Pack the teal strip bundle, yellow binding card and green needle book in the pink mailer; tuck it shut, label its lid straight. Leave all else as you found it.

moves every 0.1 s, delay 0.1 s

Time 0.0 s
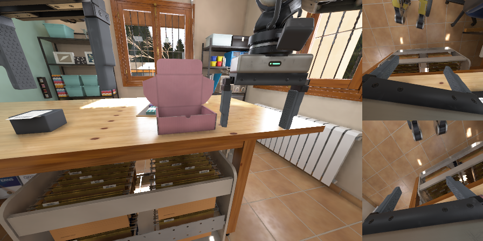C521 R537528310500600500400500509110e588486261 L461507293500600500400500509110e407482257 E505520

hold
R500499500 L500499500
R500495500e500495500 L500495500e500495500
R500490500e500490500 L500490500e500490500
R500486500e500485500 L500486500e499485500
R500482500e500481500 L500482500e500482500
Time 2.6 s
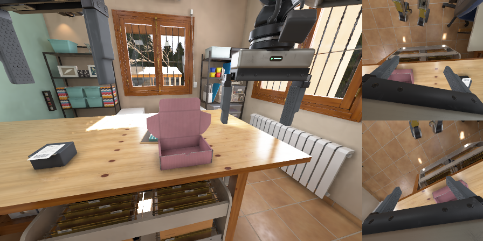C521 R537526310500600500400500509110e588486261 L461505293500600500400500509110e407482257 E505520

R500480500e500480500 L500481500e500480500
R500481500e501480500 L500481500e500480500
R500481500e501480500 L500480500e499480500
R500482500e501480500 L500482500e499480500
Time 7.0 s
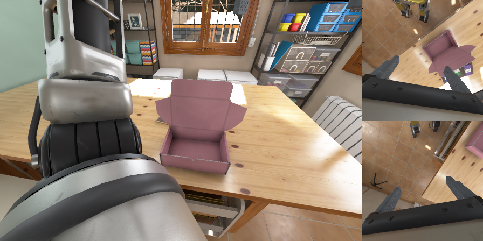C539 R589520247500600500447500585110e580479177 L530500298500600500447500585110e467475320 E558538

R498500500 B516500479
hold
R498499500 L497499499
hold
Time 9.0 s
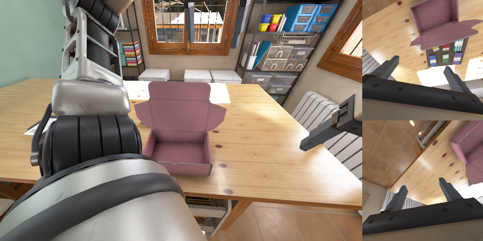C539 R562549282512594531419491558078e578480198 L519514346511598519419498559110e452499338 E558538

R471530538510489495493 L484521548504489497497
R471529538510489494500 L482523545503490498500e491530509
R471529538510488494494 L480525543501490498494e491532508
R470529538510488494500 L478529540499491499500e489528504
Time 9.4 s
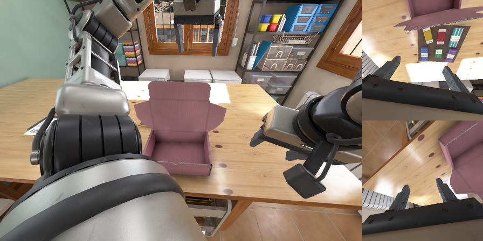C539 R550562298513588546410491542065e569480215 L512523367512596526411499545104e447511342 E558538

R471530538510488494493e483521539 L476532536498492501492
R471530537510488494500e499536538 L474534531496494502500
R473527535509489495500e508544535 L476534526495495502500
R483516523506493497500e516540521 L485522516
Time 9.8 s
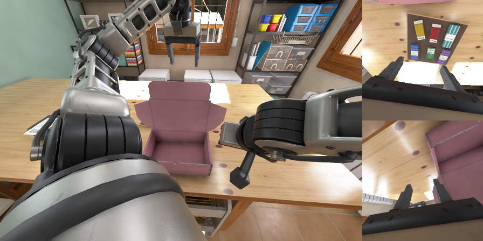C539 R537575314511580560403495524052e563489231 L502537382509597523406500534090e442522343 E558538

R494504510e523533508 L494507505
Re526531501
Re523532500
Re520533500
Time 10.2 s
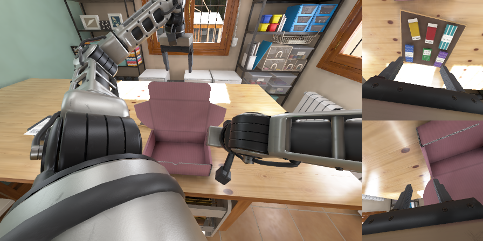C539 R532579320509576564402497517052e571505237 L498542387507598521405500532090e440526343 E558538

Re518535500
Re515535500
Re511535500
R498503502501500499494e507535501 L498503502499499500492
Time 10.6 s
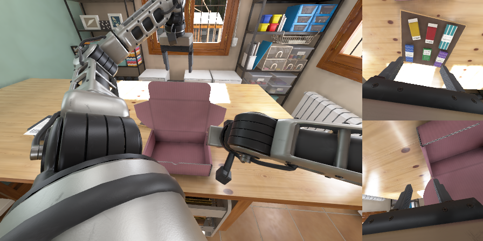C539 R532579320509576564402497517052e579519237 L498542386507598521405500532090e440525343 E558538

R487513515504496497500e495531509 L488516511497497501500
R478521527507492496500 L480528520496496502500
R482517521506493497500 L484523516497497501500
R493507508 L494509506
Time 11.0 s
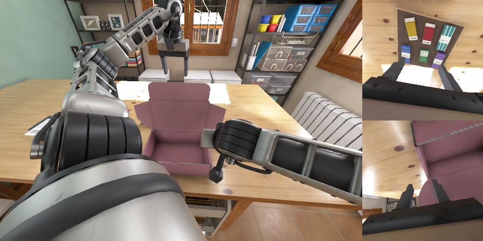C539 R528584326507572569401499511046e577533241 L493549391505598518404500528082e439528343 E558538

hold
R500499499500500500500 L501498499
hold
R499500501
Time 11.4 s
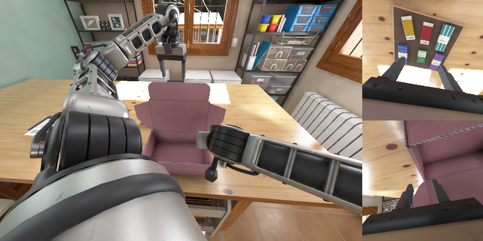C539 R526586328506571571400500509046e575534242 L492551392505598517404500527082e439529343 E558538

hold
hold
hold
R500512501
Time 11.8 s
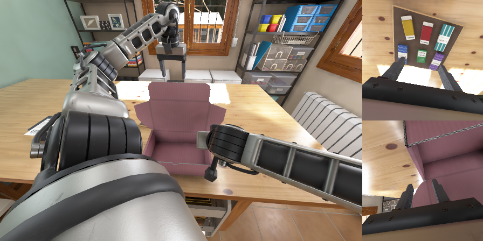C539 R526586328506571570400500509046e575534242 L492551392505598517404500527082e439529343 E558538

R500524501
R500528501
R500525501
R500521501
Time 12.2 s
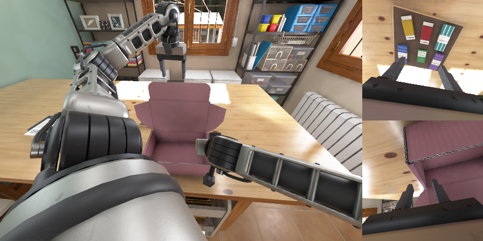C539 R526595328506571571400500509046e574538242 L492551392505598517404500527082e439529343 E558538

R500516500
R500509500
hold
hold
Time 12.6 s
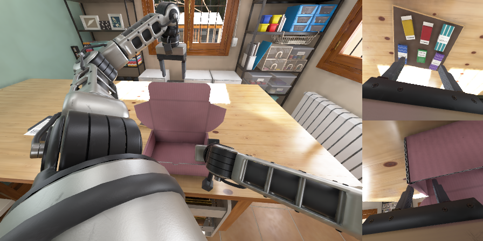C539 R526601329506571571400500509046e573542243 L492551392505598517404500527082e439529343 E558538

R500500499500500500460
R500500499500500500460
R500500500500500500471
hold
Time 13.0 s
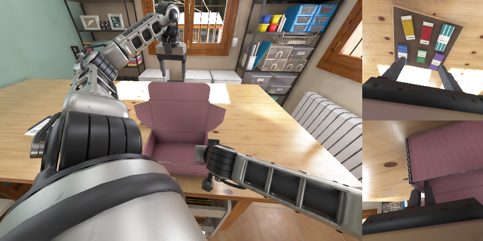C539 R526601328506571571400500509009e574542243 L492551392505598517404500527082e439529343 E558538

R502500500
R511500499
R523500498
R534500497
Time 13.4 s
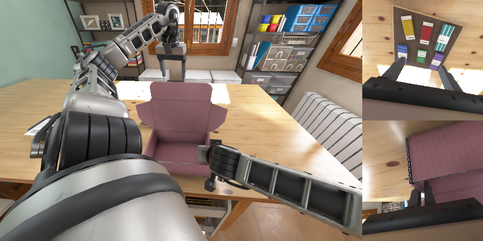C539 R529601328506571571400500509009e575542242 L492551392505598517404500527082e439529343 E558538

R540500497 L498503500
R542500497 L490517501
R542500496 L481533502499500500500
R543500496 L476541503
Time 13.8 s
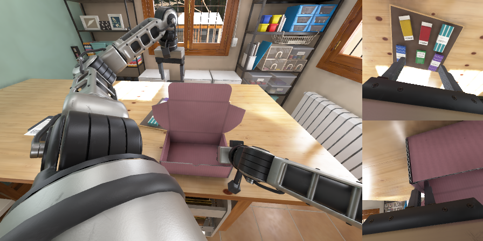C539 R546601327506571571400500509009e583540235 L489556393505598517404500527082e437532342 E558538

R543500497 L475542503499500501500
R544500497 L476541503499500501500
R544500496 L476542502
R544500496e512496484 L476542502499500500500e483515485
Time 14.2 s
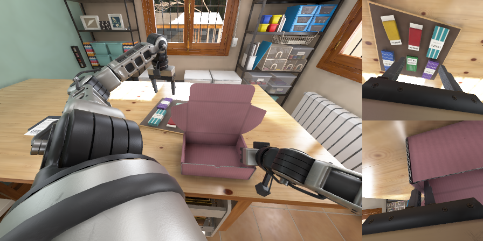C539 R564601325506571571400500509009e590537227 L478574394504599515404500527082e431544337 E558538

R541500497e509496486 L476541503499500500500e483509485
R535500497e507496489 L475541503
R528500498 L477538503499500500500
R515500499 L486524501
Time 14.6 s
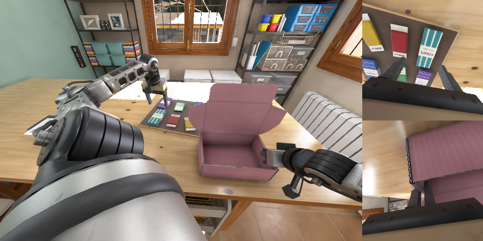C539 R581600324506570571400500508009e595535221 L468591395504599514404500527082e424549331 E558538

R505500500 L495508500
hold
R500500500
hold
L501500500
L501508501
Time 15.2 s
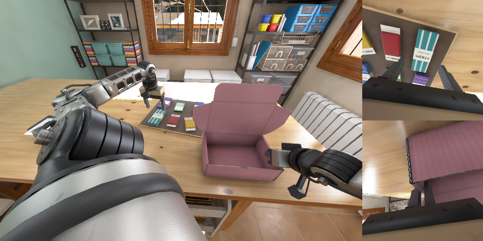C539 R583600324506571571400500509009e595534220 L465595395504599513404500527082e422551329 E558538

L501521502
L500529503
L500530503
L500525503
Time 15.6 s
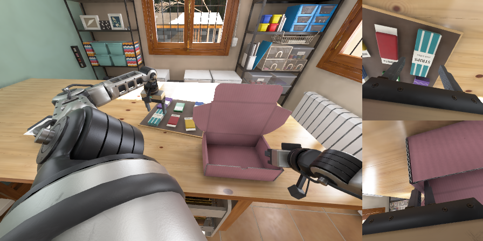C539 R583600324506571571400500509009e595534220 L466603396504599513404500527082e422550330 E558538

L500519502e501493503
L500511501e500492502
L500504500e500497501
hold
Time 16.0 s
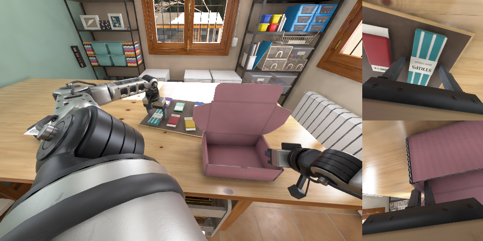C539 R583600324506571571400500509009e595534220 L466611397504599513404500527082e423547331 E558538

hold
L500500500500501500460
L500500500500501500460
L500500500500500500460
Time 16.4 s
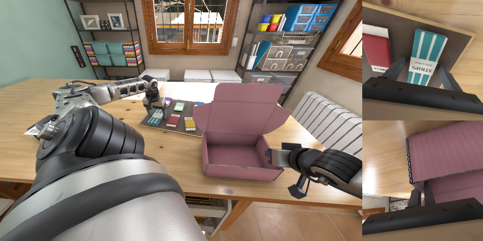C539 R583600324506571571400500509009e595534220 L466611397504599513404500528078e423547331 E558538

L500501500500499500460
L500500500500500500490
L500500500500500500490
L500500500500500501490
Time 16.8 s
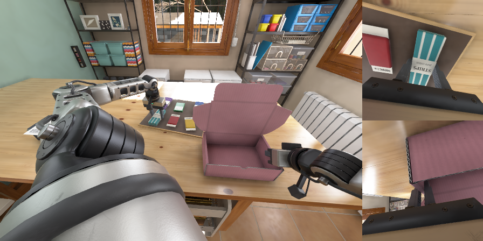C539 R583600324506571571400500509009e595534220 L466611397504599513404500528048e423547331 E558538

L500500500500500501490
L499501500500500500500
hold
hold
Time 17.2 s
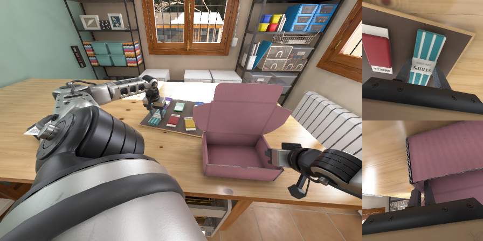C539 R583600324506571571400500509009e595534220 L466611397504599513404500528048e423547331 E558538

L500500500
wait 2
L500484498
L502468496500499500500
L513463492500495500500
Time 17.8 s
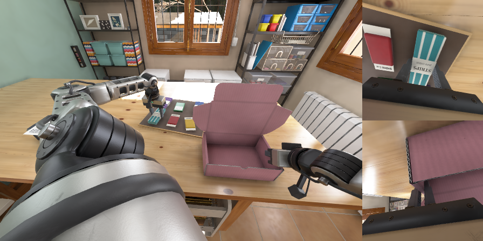C539 R583600324506571571400500509009e595534220 L466607396504599513404500527048e422547330 E558538

L526469488500491500500e506497506
L538478484500487500500e511494511
L544486481500485500500e514488514
L547494479500485500500e519485517
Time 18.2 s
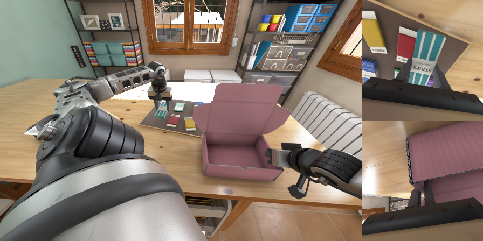C539 R583600324506571571400500509009e595534220 L478595390502599514401500512048e424546332 E558538

L544499481500485500500
L528501488499490499500
hold
hold
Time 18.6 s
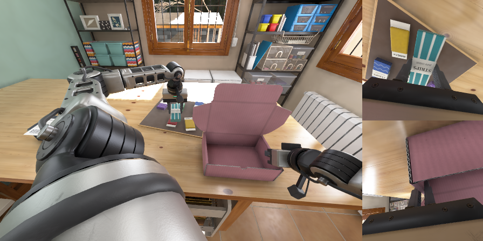C539 R583600324506570571400500509009e595534220 L493595384499599514400500495048e431540339 E558538

hold
R515500499
R529500497 L504500499
R536500496 L522504495
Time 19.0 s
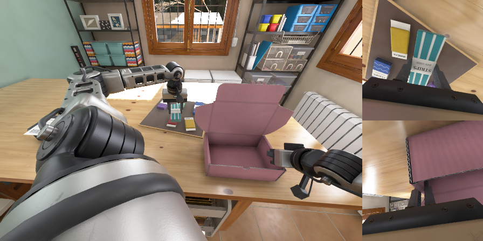C539 R587600323506571571400500509009e596534219 L493595384500599513400500495048e432540338 E558538

R533500497 L541511491
R522500499 L544519491501499501500
R508500500 L535525493e531490515
L519526497e519498508
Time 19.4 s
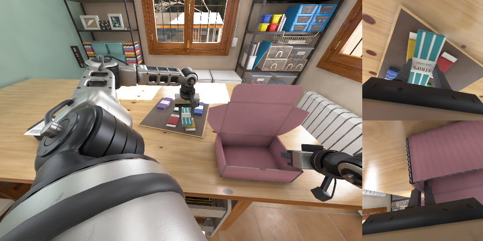C539 R598600322506570571400500509009e597534217 L508601381498599514400499495048e442533344 E558538

L506523500500500499523e509503504
R500500500 L501513502
hold
hold
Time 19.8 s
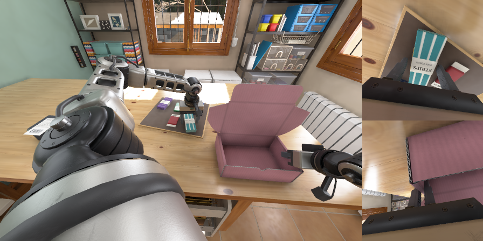C539 R598600322506571571400500509009e597534217 L511608380499599514400500494071e448533347 E558538

L500501500
L500507500
L500512500
L499509500
hold
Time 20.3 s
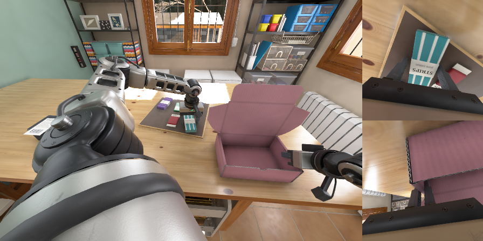C539 R598600322506570571400500509009e597534217 L511611380499599514400500494071e449533347 E558538

L500500500
L500500500500500500460
L500500500500500500460
L500500500499500500460
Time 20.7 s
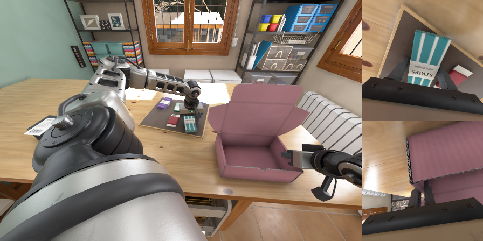C539 R598600322506570571400500509009e597534217 L511612380499599514400500494055e449533347 E558538

L500500500499500500490
L500501500500500500490
L500501500500500500490
hold
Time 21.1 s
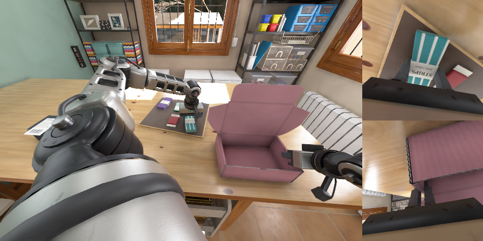C539 R598600322506570571400500509009e597534217 L511612381499599514400500494051e449533347 E558538

hold
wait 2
L499483499
L497467500
L488463510500502500500
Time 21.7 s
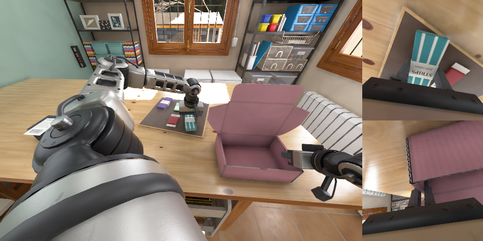C539 R598600322506570571400500509009e597534217 L511607380499599514400500494051e448533347 E558538

L477470520500504500500
L468479529500506500500
L464485534500507500500
L462490537500507500500
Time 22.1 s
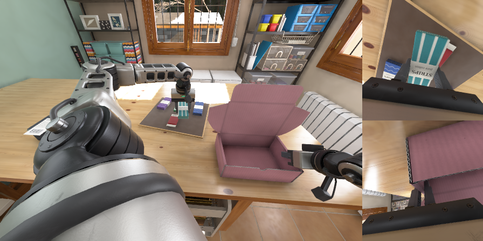C539 R598600322506570571400500509009e597534217 L500596390501599513400500501051e441534344 E558538

L462494537501506501500
L462499536501506501500
L462501536501507500500
L461503537500507500500
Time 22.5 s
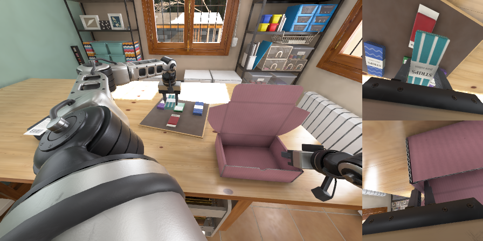C539 R598600322506570571400500509009e597534217 L484594406502599513401500511051e437535342 E558538

L464505534500506500500
R500500500 L478503521501504501500
L492501508
hold
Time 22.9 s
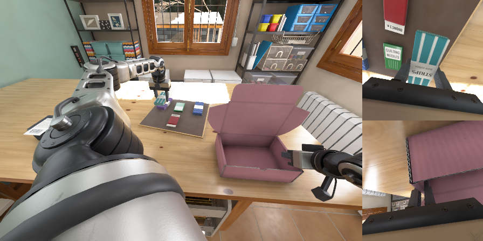C539 R598600322506571571400500509009e597534217 L472595417503599513402500518051e441534344 E558538

hold
hold
hold
L520503503
L540507507
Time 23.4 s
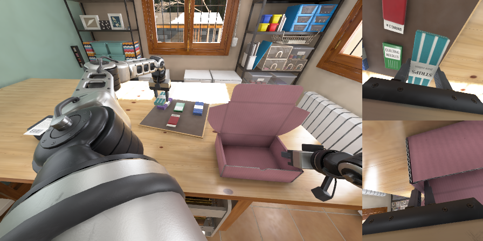C539 R598600322506571571400500509009e597534217 L472595417502599514402500518051e441534344 E558538

L549509509e543492514
L546510509
L536515508
L525524506
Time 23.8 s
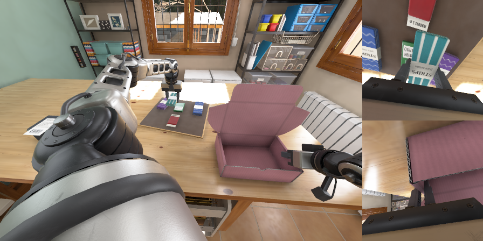C539 R598600322506570571400500509009e597534217 L490599420502599514402499518051e457532349 E558538

L513524505
L504519503500500499526
L500510501
hold
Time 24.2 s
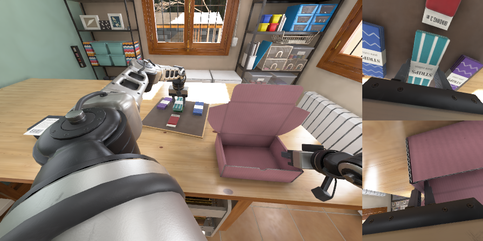C539 R598600322506570571400500509009e597534217 L497608422502599513402500518063e468537351 E558538

hold
L499501499
L498506493
L497510488
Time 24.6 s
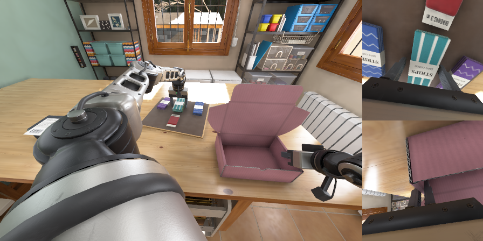C539 R598600322506571571400500509009e597534217 L497609422503599514402500518077e468537351 E558538

L498508491
hold
hold
L500500500500501500460
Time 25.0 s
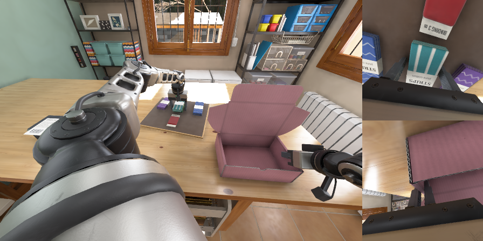C539 R598600322506571571400500509009e597534217 L496612419503599514402500518077e463537350 E558538

L500500500500501500460
L500500500500500500460
L500500500500499500490
L500500500500500500490
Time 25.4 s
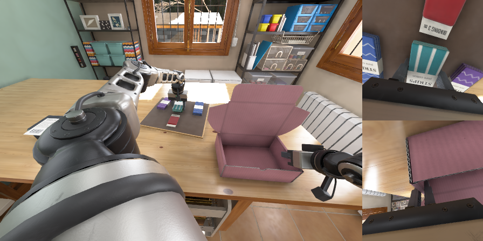C539 R598600322506571571400500509009e597534217 L496612419503599514402500519057e463536350 E558538

L500500500500500500490
hold
hold
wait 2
L499484499
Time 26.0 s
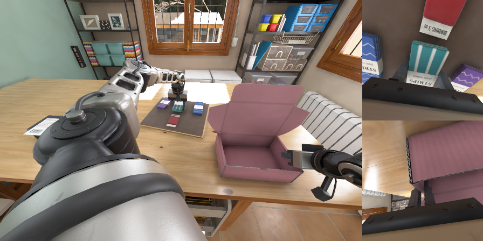C539 R598600322506571571400500509009e597534217 L496612419503599514402500518057e463536350 E558538

L498469495500499500500
L496465483500494500500
L494470471500490500500
L492478460500485500500
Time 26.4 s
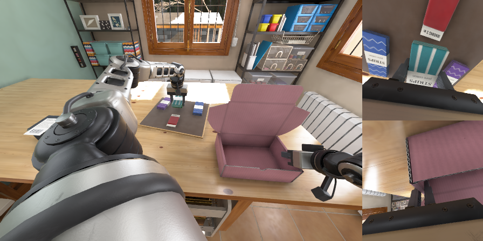C539 R598600322506570571400500509009e597534217 L495600414502599514401500513057e456533349 E558538

L490484454499482500500
L490487451499481500500
L490487451499481500500
L490487451499481500500
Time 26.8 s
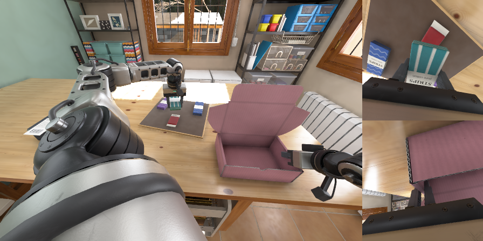C539 R598600322506571571400500509009e597534217 L491593395498599514401500487057e438535342 E558538

L490487450499481500500e477516483
L492487450499480500500
L494488450499478500500
L495488449499477501500
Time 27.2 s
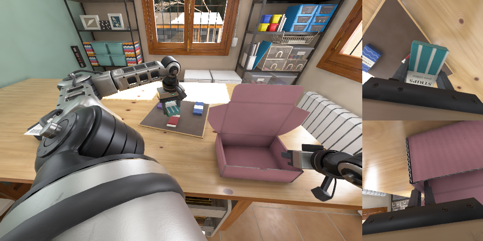C539 R598600322506571571400500509009e597534217 L487588374495599513409501459057e427542335 E558538

R498500500 L498488449499476501500
R488500501 L501488449499474500500
R475500502 L503488449499473500500
R463500503 L505488449499472500500
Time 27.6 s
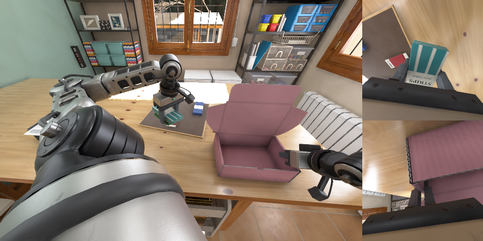C539 R595600323506570571400500509009e596533217 L487582352491599511429501429057e423544332 E558538

R456500504 L507488450499471500500
R453500504 L510490455499472500500
R452500504 L513492463498474500500
R452500504 L514495476498479500500
